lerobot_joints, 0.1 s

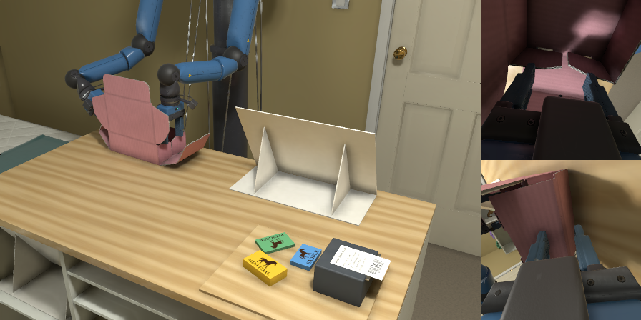R joints 20 9 71 49 -98 -19, 461 -181 81, 2 79 -61, -2 -61 -79, 39. L joints -13 7 90 0 -96 -78, 473 123 86, 1 0 -100, -100 1 -1, 73. Torso joints 797. Base. Camera 1669 1103 737, -78 -45 -44, -51 86 0
{"right_j1.pos": 20.4, "right_j2.pos": 9.5, "right_j3.pos": 70.6, "right_j4.pos": 48.9, "right_j5.pos": -98.2, "right_j6.pos": -19.4, "right_grip.pos": 42, "left_j1.pos": -13.1, "left_j2.pos": 7.3, "left_j3.pos": 89.8, "left_j4.pos": 0.1, "left_j5.pos": -96.3, "left_j6.pos": -77.8, "left_grip.pos": 78, "t1.pos": 797.0, "forward.pos": 0.0, "left.pos": 0.0, "turn_left.pos": 0.0}

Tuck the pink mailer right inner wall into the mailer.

{"right_j1.pos": 15.5, "right_j2.pos": 8.2, "right_j3.pos": 71.1, "right_j4.pos": 51.6, "right_j5.pos": -94.6, "right_j6.pos": -16.5, "right_grip.pos": 64, "left_j1.pos": -13.2, "left_j2.pos": 7.5, "left_j3.pos": 87.8, "left_j4.pos": 0.1, "left_j5.pos": -95.3, "left_j6.pos": -77.7, "left_grip.pos": 78, "t1.pos": 796.3, "forward.pos": 0.0, "left.pos": 0.1, "turn_left.pos": 0.0}
